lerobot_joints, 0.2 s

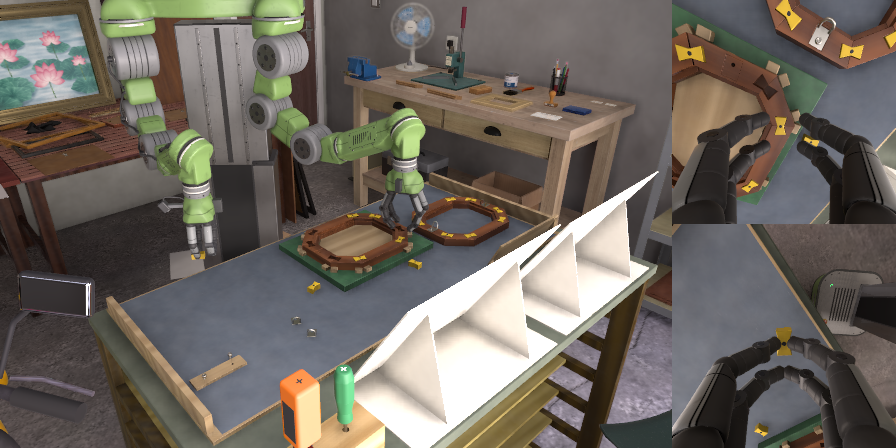R joints -31 -6 66 53 119 149 -35, 457 33 977, 0 0 -100, -100 -9 0, 5, tips 18 -10 146, 18 11 147, -18 5 143, -18 -6 143. L joints 54 -20 72 62 118 150 -51, 318 518 977, 1 2 -100, 43 90 2, 32, tips 19 24 146, 18 -24 147, -18 -24 146, -18 24 147. Torso joints 777. Base. Camera 1583 368 1633, -89 -2 -46, -1 100 -2
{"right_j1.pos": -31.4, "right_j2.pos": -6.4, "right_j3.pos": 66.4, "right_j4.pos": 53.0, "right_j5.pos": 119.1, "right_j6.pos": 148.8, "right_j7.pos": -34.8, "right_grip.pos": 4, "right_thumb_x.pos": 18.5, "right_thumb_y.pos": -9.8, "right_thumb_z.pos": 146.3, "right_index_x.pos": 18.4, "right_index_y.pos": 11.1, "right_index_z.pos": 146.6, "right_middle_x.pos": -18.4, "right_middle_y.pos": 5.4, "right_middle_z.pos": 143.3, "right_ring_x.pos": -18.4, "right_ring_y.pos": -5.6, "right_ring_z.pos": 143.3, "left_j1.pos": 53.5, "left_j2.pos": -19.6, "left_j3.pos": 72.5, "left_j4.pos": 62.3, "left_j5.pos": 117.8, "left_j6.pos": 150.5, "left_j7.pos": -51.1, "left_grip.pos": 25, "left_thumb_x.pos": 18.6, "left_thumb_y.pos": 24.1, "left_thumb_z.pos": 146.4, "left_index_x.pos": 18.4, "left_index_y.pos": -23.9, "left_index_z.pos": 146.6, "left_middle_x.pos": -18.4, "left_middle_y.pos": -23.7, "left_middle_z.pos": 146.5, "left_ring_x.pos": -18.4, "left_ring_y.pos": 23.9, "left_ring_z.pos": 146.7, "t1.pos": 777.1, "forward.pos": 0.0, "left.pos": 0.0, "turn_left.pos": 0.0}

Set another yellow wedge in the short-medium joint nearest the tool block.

{"right_j1.pos": -31.3, "right_j2.pos": -6.4, "right_j3.pos": 66.4, "right_j4.pos": 53.0, "right_j5.pos": 119.1, "right_j6.pos": 148.8, "right_j7.pos": -34.9, "right_grip.pos": 0, "right_thumb_x.pos": 18.5, "right_thumb_y.pos": 4.8, "right_thumb_z.pos": 139.3, "right_index_x.pos": 18.4, "right_index_y.pos": -10.0, "right_index_z.pos": 136.4, "right_middle_x.pos": -18.4, "right_middle_y.pos": -6.2, "right_middle_z.pos": 137.4, "right_ring_x.pos": -18.4, "right_ring_y.pos": 6.0, "right_ring_z.pos": 137.4, "left_j1.pos": 53.5, "left_j2.pos": -19.6, "left_j3.pos": 72.5, "left_j4.pos": 62.4, "left_j5.pos": 117.8, "left_j6.pos": 150.5, "left_j7.pos": -51.1, "left_grip.pos": 25, "left_thumb_x.pos": 18.6, "left_thumb_y.pos": 23.6, "left_thumb_z.pos": 147.0, "left_index_x.pos": 18.4, "left_index_y.pos": -24.4, "left_index_z.pos": 147.0, "left_middle_x.pos": -18.4, "left_middle_y.pos": -23.8, "left_middle_z.pos": 146.4, "left_ring_x.pos": -18.4, "left_ring_y.pos": 24.0, "left_ring_z.pos": 146.7, "t1.pos": 777.1, "forward.pos": 1.1, "left.pos": -4.0, "turn_left.pos": 2.9}
